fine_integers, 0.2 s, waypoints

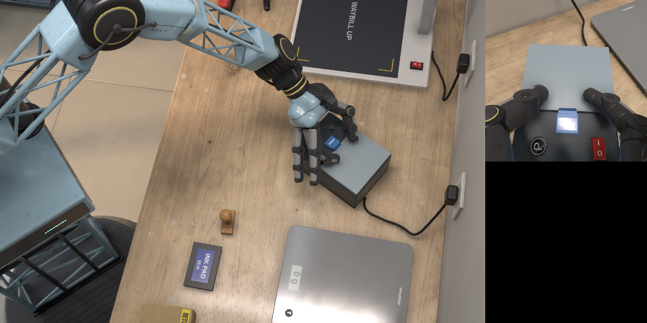R 308 790 121, 70 20 -69, 27 -96 -1, 44, tips 0 -35 175, 30 122 160, 0 32 178, -30 125 157. Camera 831 320 1582, -39 16 -91, 55 83 -9
30821,79009,12055,-27651,-3716,-11807,4364,0,-3463,17544,3034,12163,15974,0,3231,17801,-3035,12469,15676

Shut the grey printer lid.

30086,78743,13374,-27688,-3784,-11908,6298,0,-4638,17650,3034,12515,15623,0,4262,17802,-3034,12544,15664
